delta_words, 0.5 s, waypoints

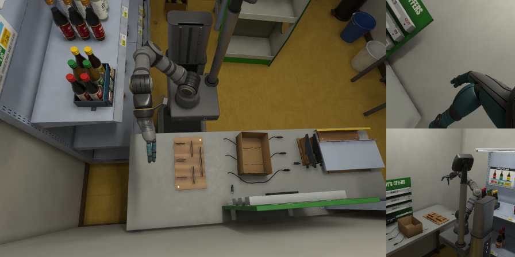R -82 705 187, -6 91 -40, 23 -38 -89, 81, tips 13 -11 103, 18 89 104, 3 90 106. Base. Camera 1098, 9 93 35, 100 -9 0

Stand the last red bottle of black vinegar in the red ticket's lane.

R right 55 down 7 near 30 tipnear 1 ccw 3 tipright 1t500500501i500500500m500500500 B500500500
